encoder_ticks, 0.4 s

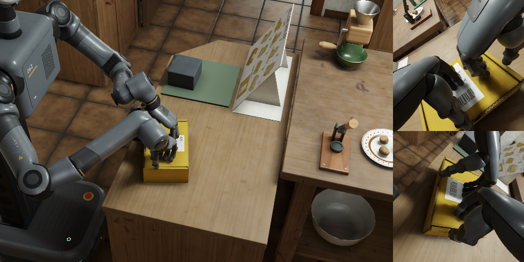R joints 45 49 -36 103 84 -81 -31, 557 -124 892, -3 -12 -99, 15 98 -12, 30, tips 17 24 124, 26 70 125, 6 70 125, -15 71 121. L joints 41 16 -45 106 20 -102 68, 539 -33 893, -15 -13 -98, -98 -9 16, 63, tips 11 12 121, 25 -67 125, 6 -67 123, -14 -66 121. Torso joints 596. Base. Camera 861 -1195 2179, -12 69 -72, 98 21 4
2561,2606,1634,3220,3005,1128,1690,30,17,24,124,26,70,125,6,70,125,-15,71,121,2511,2225,1539,3258,2271,893,2823,63,11,12,121,25,-67,125,6,-67,123,-14,-66,121,596,0,0,2048

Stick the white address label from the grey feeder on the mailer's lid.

2563,2594,1617,3198,2997,1127,1686,43,17,24,124,27,78,126,6,86,129,-15,71,121,2469,2217,1508,3323,2247,851,2855,63,11,12,122,25,-66,124,6,-67,124,-14,-67,120,594,0,0,2048
